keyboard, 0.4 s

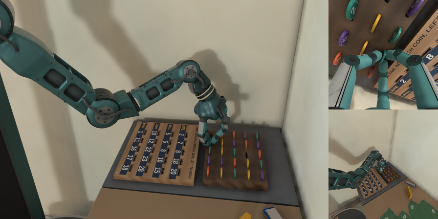R 122 586 841, 0 100 0, -98 0 17, 10, tips 0 -12 153, 12 7 153, -12 7 153. Base. Camera 628, -2 49 87, 100 4 0

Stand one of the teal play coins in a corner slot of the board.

> r10 x10 thumb 0 9 -6 index -13 -7 -9 middle 13 -7 -9
